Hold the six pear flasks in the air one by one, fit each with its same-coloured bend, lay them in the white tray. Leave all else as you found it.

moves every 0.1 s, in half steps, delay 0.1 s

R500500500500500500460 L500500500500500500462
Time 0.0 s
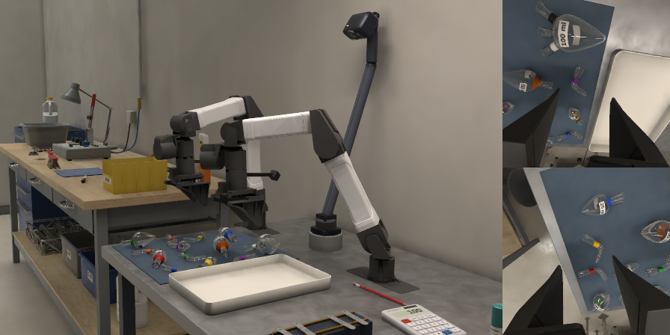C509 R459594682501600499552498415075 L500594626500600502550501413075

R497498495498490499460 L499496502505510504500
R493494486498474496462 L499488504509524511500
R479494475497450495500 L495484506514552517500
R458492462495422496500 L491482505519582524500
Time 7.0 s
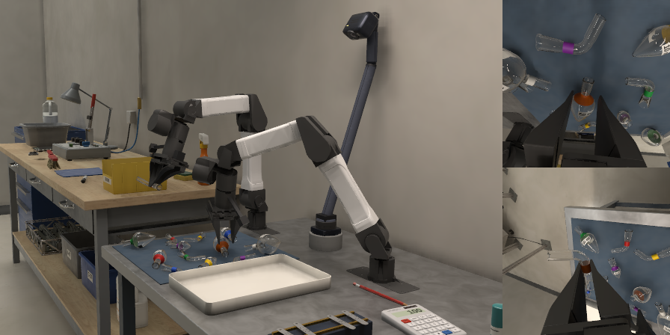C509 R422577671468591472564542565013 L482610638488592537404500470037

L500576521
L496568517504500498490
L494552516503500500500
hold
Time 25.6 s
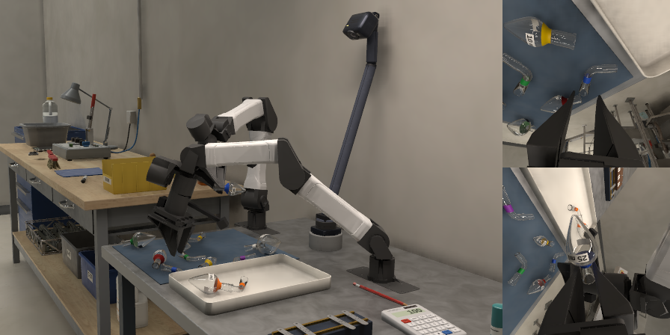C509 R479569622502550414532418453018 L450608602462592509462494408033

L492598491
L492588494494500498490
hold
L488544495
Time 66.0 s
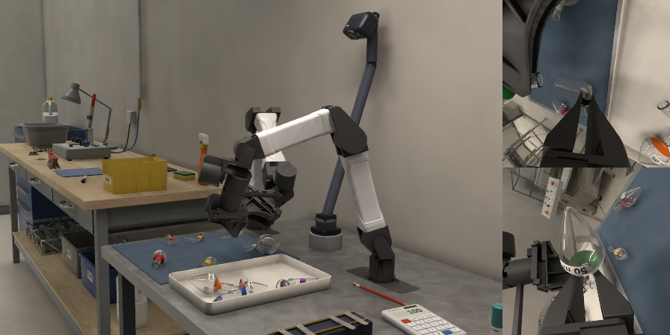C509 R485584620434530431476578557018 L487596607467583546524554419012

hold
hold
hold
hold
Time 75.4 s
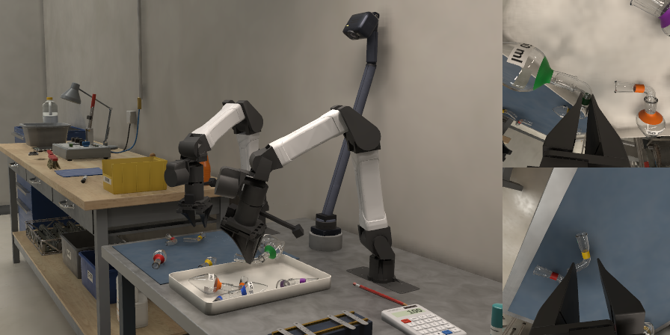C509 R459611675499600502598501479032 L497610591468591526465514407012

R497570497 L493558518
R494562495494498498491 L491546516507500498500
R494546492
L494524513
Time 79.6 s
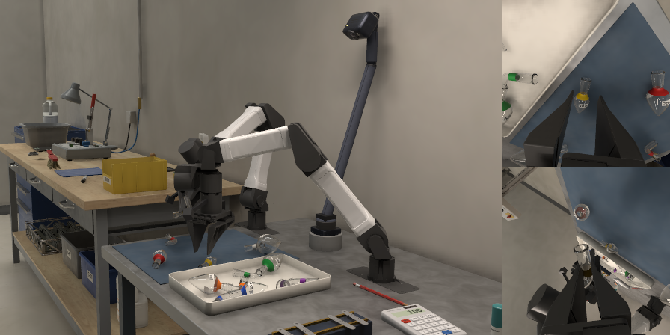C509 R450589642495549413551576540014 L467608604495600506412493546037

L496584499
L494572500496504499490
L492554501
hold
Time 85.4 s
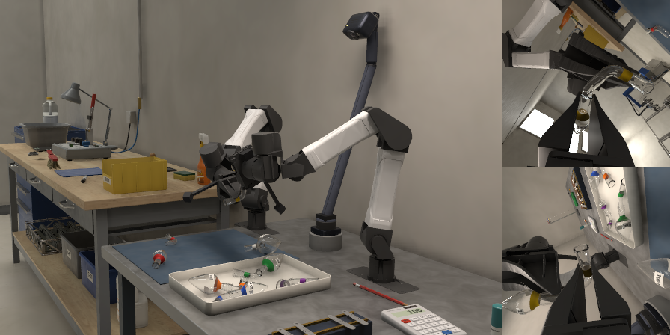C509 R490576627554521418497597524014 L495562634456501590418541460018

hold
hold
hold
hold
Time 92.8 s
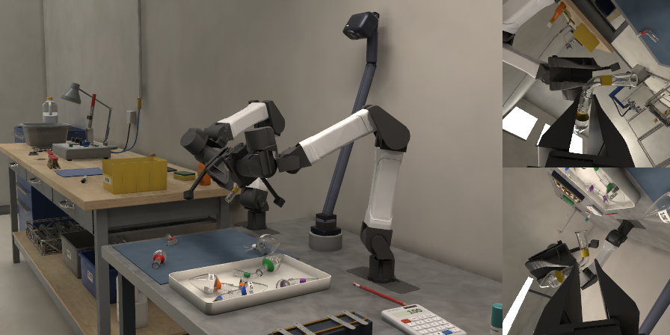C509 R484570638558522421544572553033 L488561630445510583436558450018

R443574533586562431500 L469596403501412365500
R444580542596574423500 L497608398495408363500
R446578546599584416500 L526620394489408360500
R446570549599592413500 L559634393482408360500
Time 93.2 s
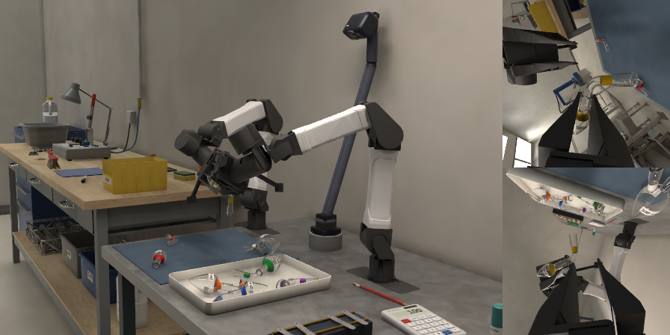C509 R478578641548534419569542559033 L481569620433538564485577438018

R448562553596600413500 L584642390475408359500
R452556554595606412500 L607638388466410360500
R458550556592612415500 L626624387457414365500
R461544556588618417500 L635600389452422376500
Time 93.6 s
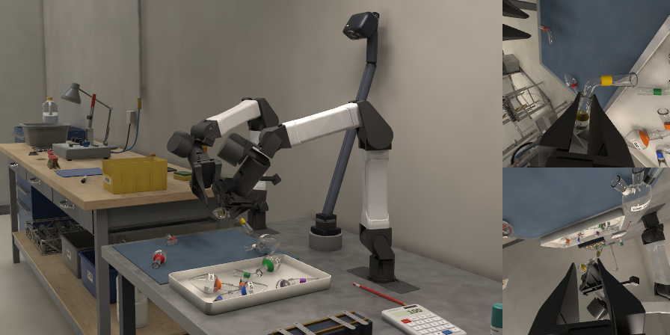C509 R471586646533553422594491533033 L487585607448578535552561441018

R461540556585622420500 L636576394449434389500
R458536553581628425500 L623568410454448409500
R456534549578632429500 L599574429463462432500
R453530547572636435500 L572576448472474453500
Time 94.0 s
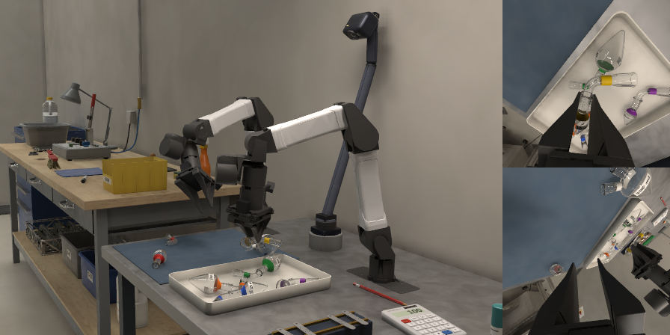C509 R465592653518572433586455476033 L502599594489599508589513456018

R451526545570638441500 L551574464
R446526543568642447500 L535562477
R440526544565646453500 L517544483
R434528544563648459500
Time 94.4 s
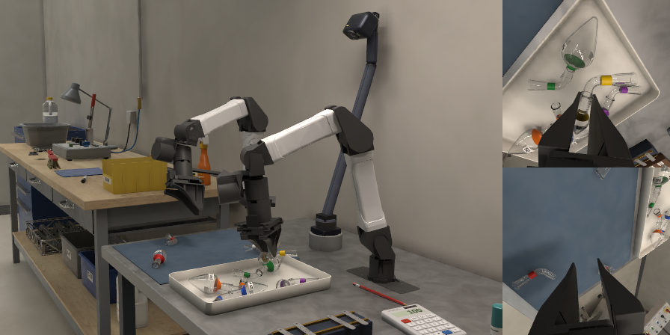C509 R459595658506587451542453422033 L512608589508600498593492464018

R430532549561652468500
R425534552557648475500
R422538555554642483500
R425548555550630490500
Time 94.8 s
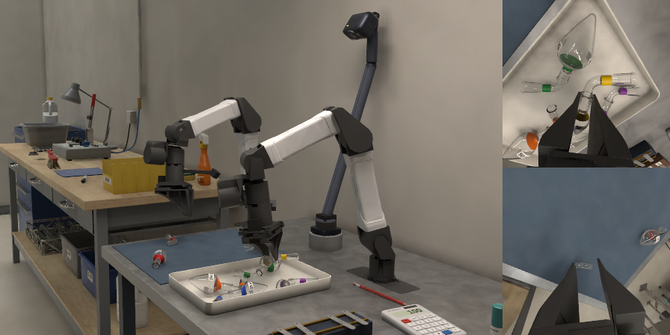C509 R450599663497597474478474406033 L512609589508600497593491464018

R434564554542614496500 L502516491497496497500
R449570546536590501500
R465568536527564502500
R478560526517542501500
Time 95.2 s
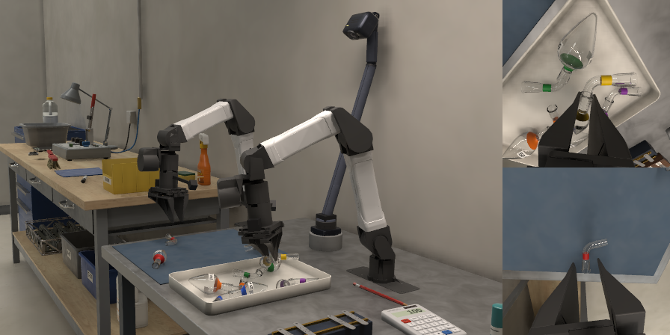C509 R442605668493600496432492427033 L512609589508600497593491464018

R484546516512526502500
hold
hold
hold
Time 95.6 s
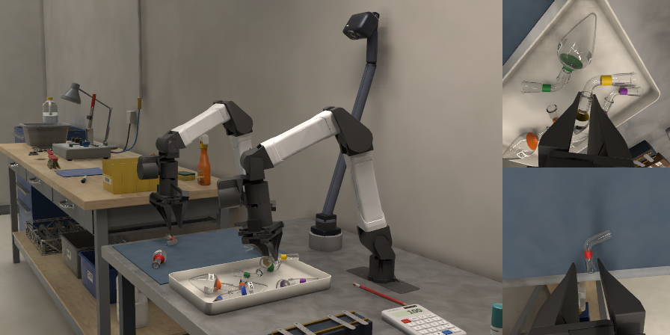C509 R440611671493600503422496438033 L512609589508600497593491464018

hold
R495518509
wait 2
R499536507 L503532490
R500552506507502501500 L505550488
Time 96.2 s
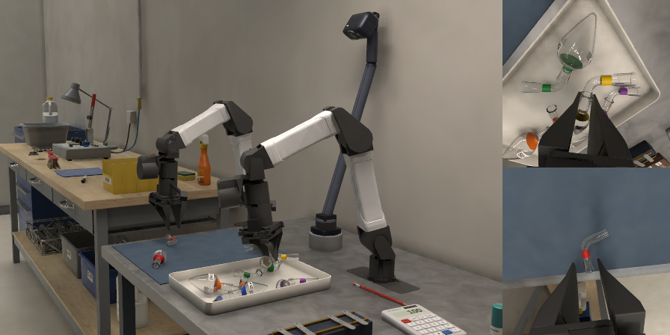C509 R439611670492600503421495439033 L512609589508600497593491464018

R502568507509502502500 L506564490
R499574507 L503570490
R495570506 L499564489
R489558504505500504490 L495554488
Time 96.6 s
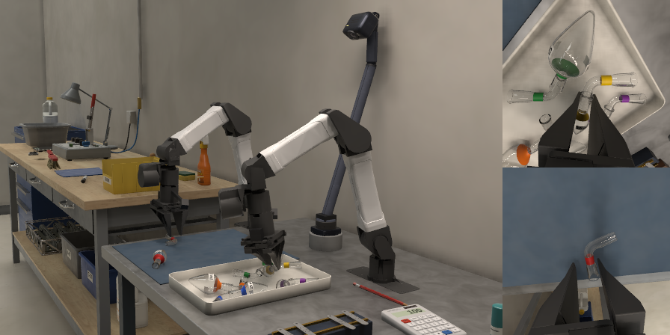C509 R441618672493600505421497439033 L514616589510599497593489465018

R489544501
L493528489496498502510
L495520491496498502509
R496524505
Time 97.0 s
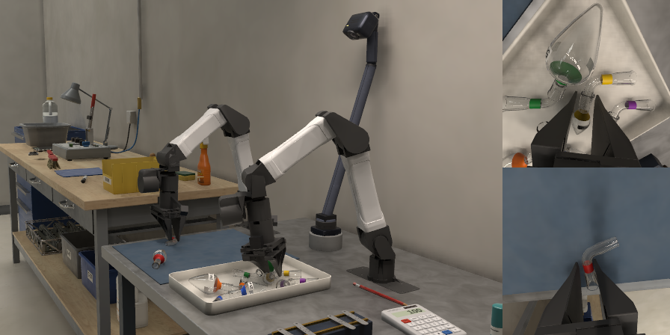C509 R440621671492600505421496439023 L513620589509600497593491465028

L502518491
R496524505504500501486 L501510493
L493476496496498502500
L486438501496498505500
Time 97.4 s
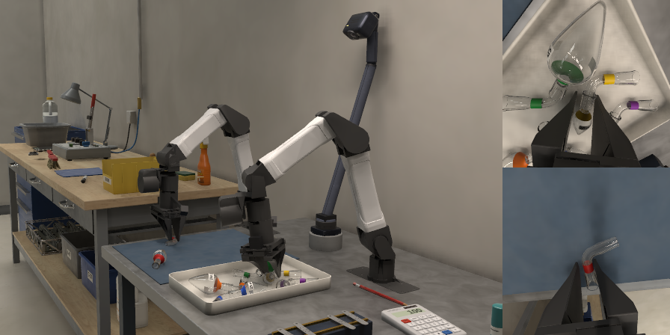C509 R440621671492600505421496439014 L513620588508600496593491465027

L483406504496498507500
R496518505 L482386509499502507510
R490484499502502504500 L480392517506524505500
R487446494499502507490 L477408528513552500500
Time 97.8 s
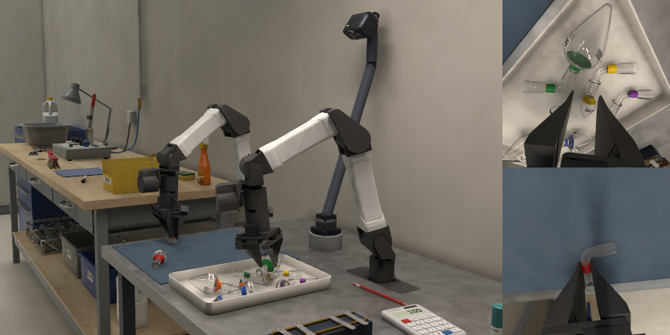C509 R440621671491600505421496439013 L509610588504600496593495465037

R490418487495502506500 L460426529519588503500
R494400476488500508500 L440440528520618507500
R494400461476492516500 L427454525519638511500
R498410443461482525500 L422460521517652517500
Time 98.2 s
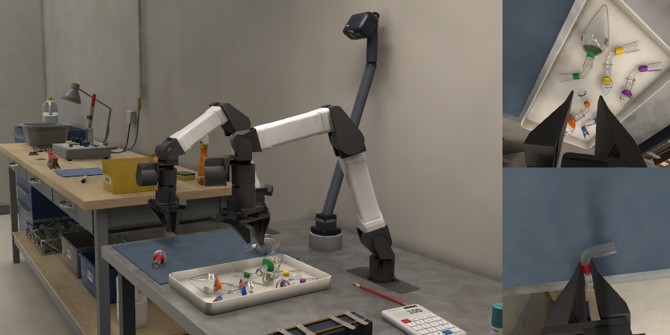C509 R438614670489599503421493439013 L499598591496600500577503436037

R496412411439470538500 L415466520513658524500
R491404380418456554500 L408472519510662529500
R495388360404444571500 L393488522503662537500
R497364351395434584500 L378504528498662543500
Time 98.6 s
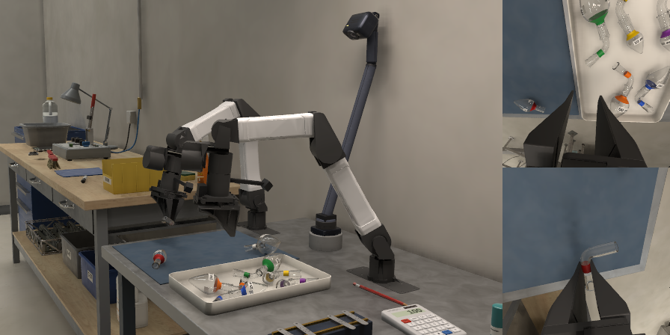C509 R438604661476595479430468436013 L483592592484598510519513403037

R509336361393428596500 L372520534491660548500
R522318383398428600500 L370532543487660549500
R538320412411432597500 L364538553485658555500
R548336436424438590500 L352538561483656561500
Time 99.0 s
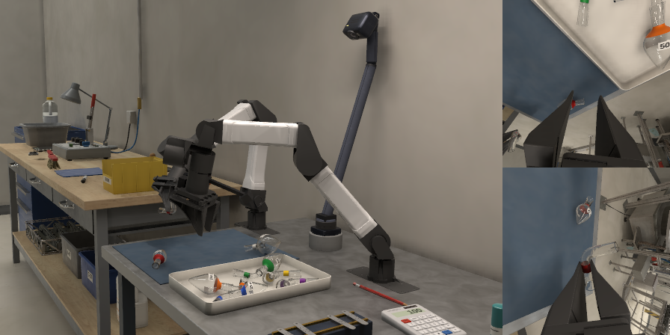C509 R440589646459563434466423446013 L467593596474594521451506413037

R550364456440448575500 L344534570483650567500
R547396472456460559500 L349536574482642565500
R538428482470472542500 L375554575484622557500
R530450489480480530500 L405574569486602545500
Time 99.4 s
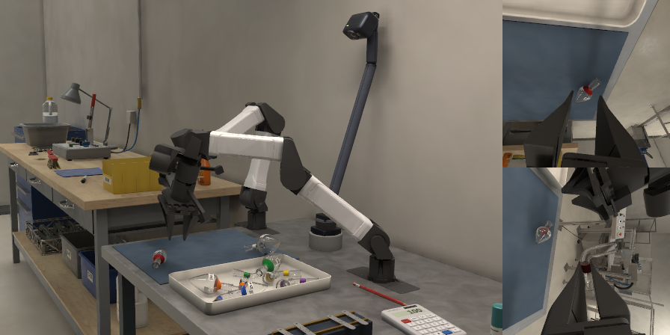C509 R445573640461530413502406466013 L447597603466588533410480461037

L437558557489574535500
L450524544496548533500
L466514531498530524500
hold
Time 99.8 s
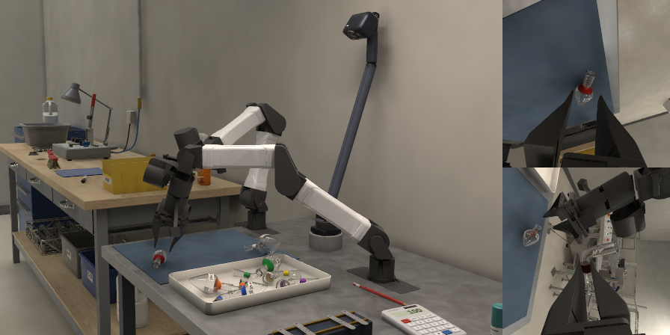C509 R447569639462523410510405471013 L440606609467586539406467493037

L476478519
hold
hold
hold
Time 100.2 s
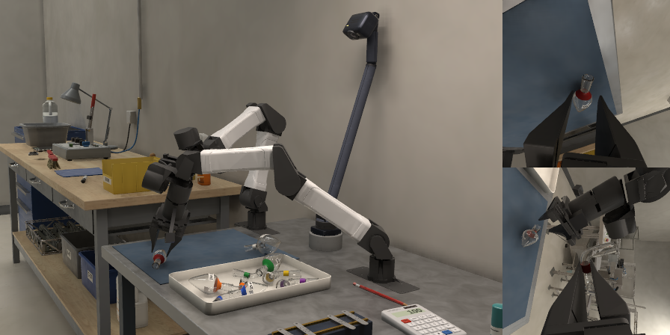C509 R447569639463523410511405472013 L438608610466585539407464497037

hold
L490512515500502506500
L490550512497498500500
L488570514496496499500
L487574513
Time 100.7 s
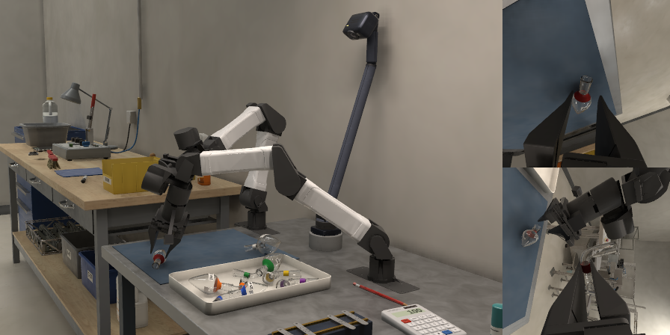C509 R447569639463523410511405472013 L438610610466585539407464497037

L484570513
L487570510497498500490
L492566506
hold
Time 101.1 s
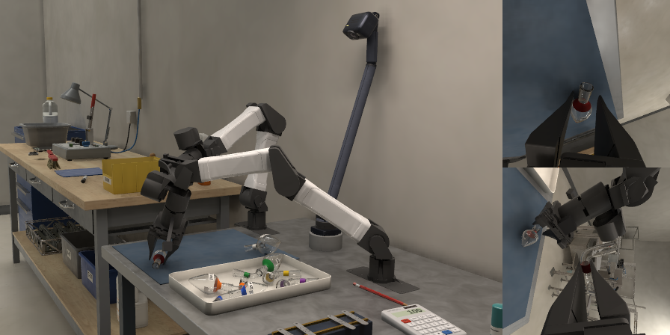C509 R447569639463523410511405472013 L436615611465585538407463497027

hold
hold
hold
R515492497496494505500 L496536505497498497487
R525508489496488499500
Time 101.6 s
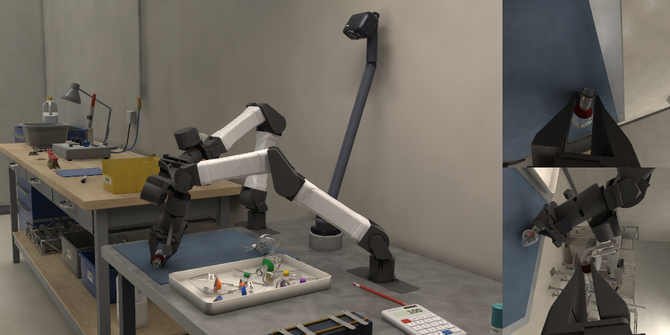C509 R447569639463523410511405472013 L436617611465585538407463497027

R539528478495480493500
R568548463493464486500 L499536504498498496492
R593568448491448482500 L499526504498498499500
R615578447491438479500 L500472497499500504500
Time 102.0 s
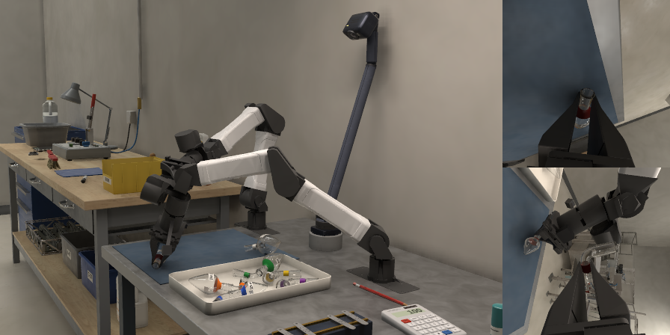C509 R451572636470522407511404474013 L436617611464585538407463496018

R627570455490434481500 L502414491499502510500
R622544467487438484500 L506386487501502511500
R606516474485446490500 L509368484505500512500
R576476475483460496500 L502356494517492517500
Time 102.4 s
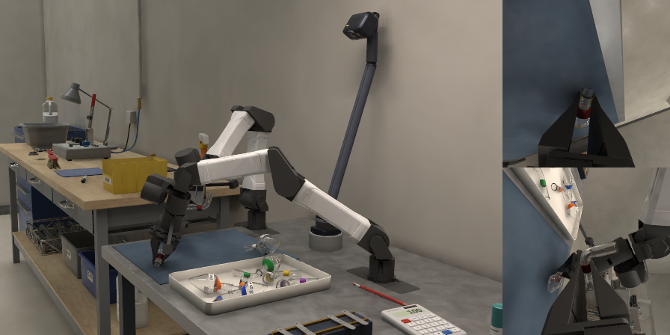C509 R468584629502522403507403478013 L436613610464585538407463496018

R546450476484472500500 L496356505534482518500
R525448482 L496350523563470519500
L501348543589460515500
R503462490 L514340561610462512500
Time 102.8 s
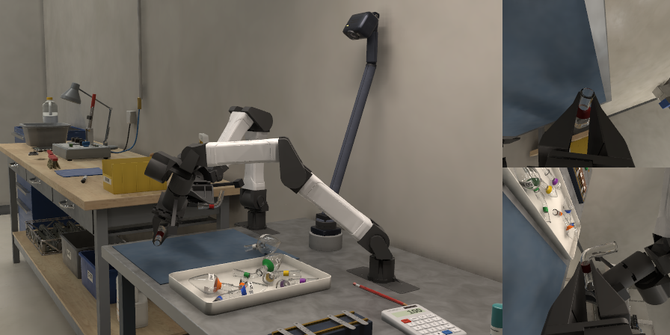C509 R474581627511518402509402483013 L437599611457578545410459484018

L525324576626468509500
L551308582628484506500
L579300580625498503500
L611308570613514499500
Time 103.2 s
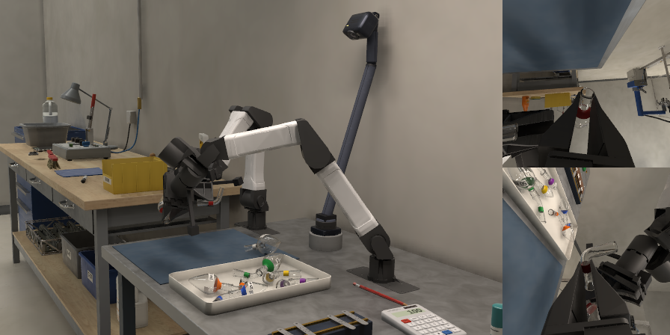C509 R473579626511517402510402484013 L443584618447549569416478451018

L634326558600528495500
L645352546580536494500
L647382537563540493500
L635414529546538495500
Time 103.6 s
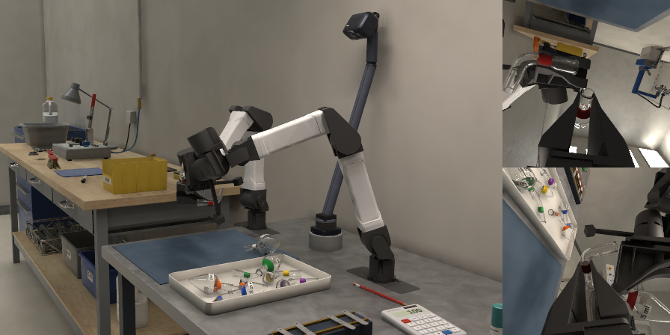C509 R473579626511517402510402484013 L460566626453516587412505452018

L617438528532534496500
L592462530521530500500
L568476534514524502500
L547482531
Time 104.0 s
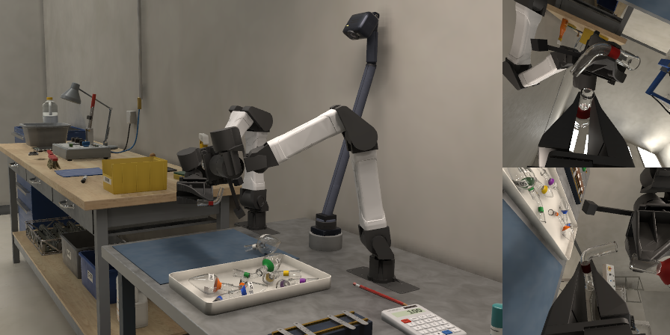C509 R473579626511517402510402484013 L475560630467503594407517467018

hold
hold
hold
hold
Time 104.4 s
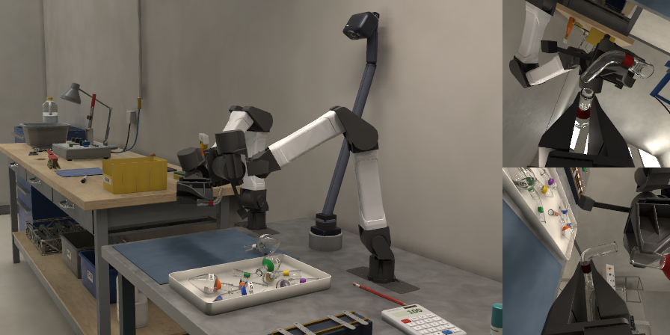C509 R473579626511517402510402484013 L478561633470501595406519471018

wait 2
R498476496497500503500
R490468497500504506500
R487464497503504505500
R486458498503506505500
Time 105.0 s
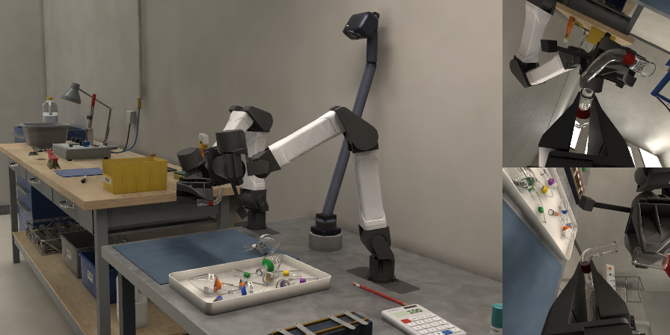C509 R473579626511517402510402484013 L478560633470501595406518471018

R485456503503506505500
R485462506505504504500
R482478506507502498500
R478492505507500495500
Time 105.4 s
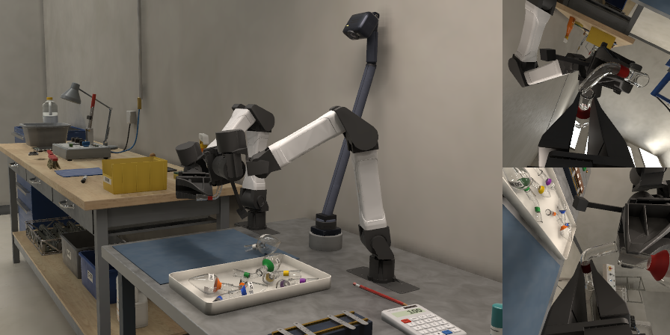C509 R472575626511519402510402482013 L478560633470501595406518471018

R476494504507498495500
R479496500504496493500
R493502499504494483500
R502508501504494467500
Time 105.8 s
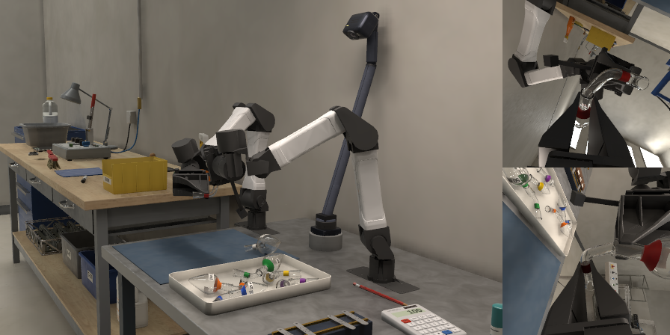C509 R470574627511522403508403479013 L478560633470500595406517471018

R514510502507492448500
R527508502508490434500
R531506503509488430500
R533502504510488432500
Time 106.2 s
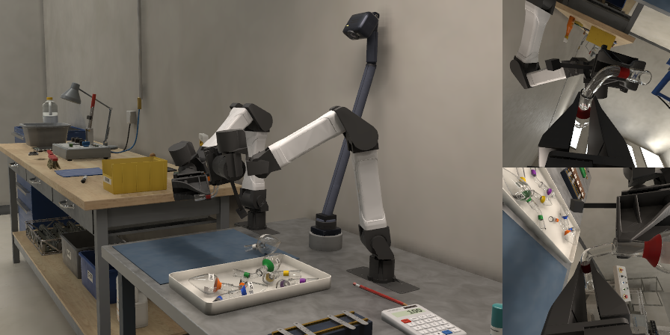C509 R471575627518522404494403477013 L478560633470500595406517471018

R529492506506488443500
R526482506505490454500
hold
R515490504
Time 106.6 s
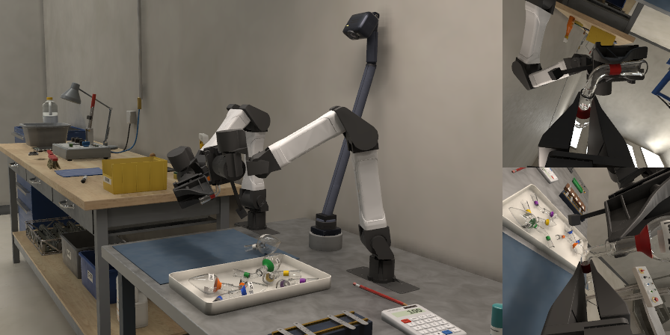C509 R475575627527520406470409472013 L478560633470500595406517471018

hold
R509498502499496492500
R509498502 L519488508500506503500
hold
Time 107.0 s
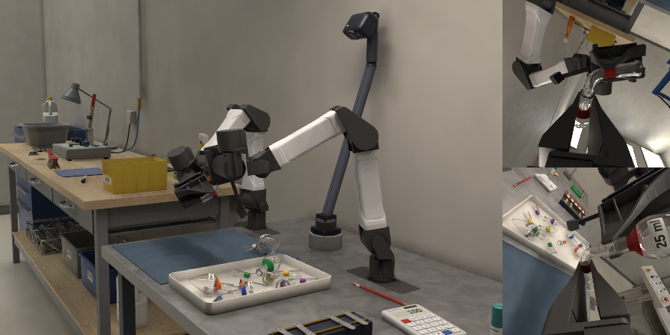C509 R476573628530519406464412471013 L478560633470500595406517471018

hold
R504446501482494509500 L531546503502508473500
R503394503465490520500 L546600502502508442500
R508346512449484533500 L568652500504510412500
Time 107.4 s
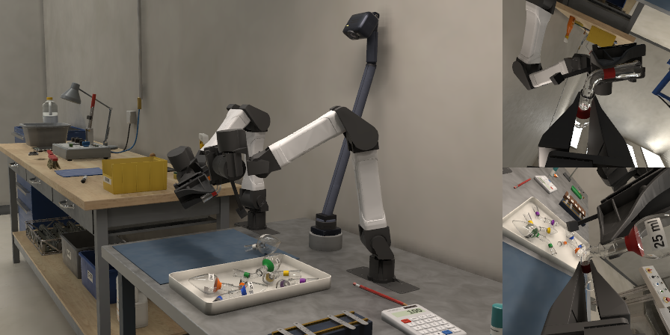C509 R476573628530518406464412471013 L478560633471500596406518471018

R513310522440480541500 L585684498504512389500
R516302524436478543500 L589690499507514383500
R516312524440480541500 L582678501506512390500
R511356517453486531500 L554632501504508417500
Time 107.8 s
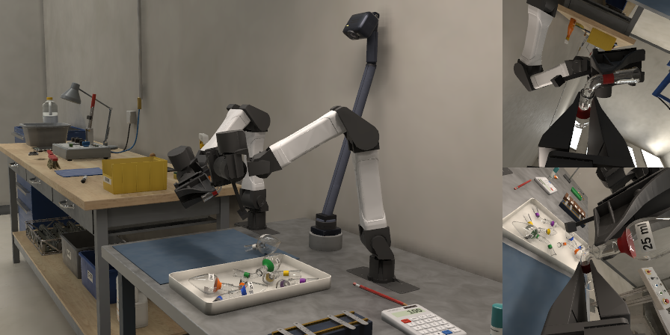C509 R475572628530518406464411472013 L479563632471502596406520472018

R508408509469492518500 L523576501503504450500
R502456507487496510500 L508522499502502478500
R499498507499500502500 L500480497502498504500
R499520507507502498500 L496456499503498515500
R500528506511502496500 L496446499502498520500
R500518506507502498500 L497460500501498514500
R499504504502502501500 L500476500502500507500
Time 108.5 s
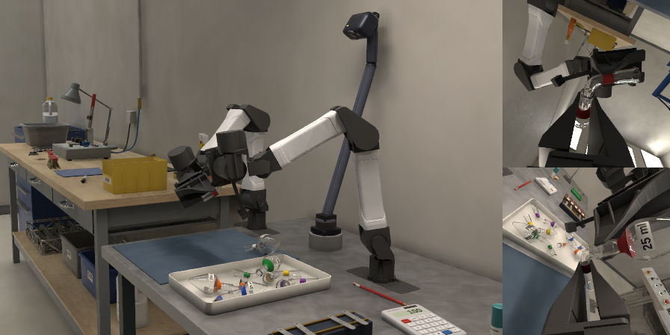C509 R476573628531518406464411471013 L478561632470501596406518471018

R498500506 L500480500
L500480500500500506500
hold
hold
R499500504502502501510
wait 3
